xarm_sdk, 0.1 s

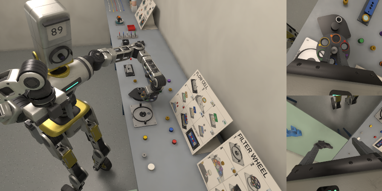R 327 -236 1313, 0 0 -100, 0 100 0, 110. L 294 422 947, -44 25 -86, 50 87 0, 21. Base. Camera 769 -427 1833, -38 62 -68, 84 55 3
right.set_servo_cartesian([327.1, -236.1, 1312.8, 179.9, 0.0, -180.0])
right.set_gripper_position(850)
left.set_servo_cartesian([294.2, 422.1, 946.9, 179.7, -30.3, 150.5])
left.set_gripper_position(162)
base.move(0.0, 0.0, 0.0)

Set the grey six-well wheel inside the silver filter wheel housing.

right.set_servo_cartesian([327.1, -236.1, 1312.8, 179.9, -0.1, -180.0])
left.set_servo_cartesian([305.6, 371.2, 947.0, 179.9, -29.8, 157.4])
left.set_gripper_position(3)
base.move(0.0, 0.1, 0.0)
